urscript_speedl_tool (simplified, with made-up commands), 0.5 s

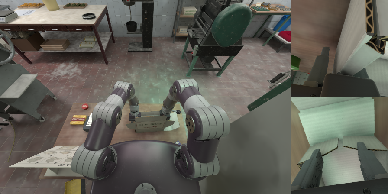R 152 827 377, 0 100 1, 7 1 -100, 60. L -81 870 321, 3 84 -54, 100 1 8, 36. Base. Head 0 54. Camera 908, 0 81 58, 100 0 0

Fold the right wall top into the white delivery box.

right: speedl(in_tool([0.001, 0.001, 0.000, 0.00, 0.00, 0.00]), a=5)
right: rq_move(87)
left: speedl(in_tool([0.005, -0.007, 0.010, 0.05, 0.00, -0.04]), a=5)
left: rq_move(190)
set_base([0.000, 0.000, 0.000])
set_head([0.00, 0.00])
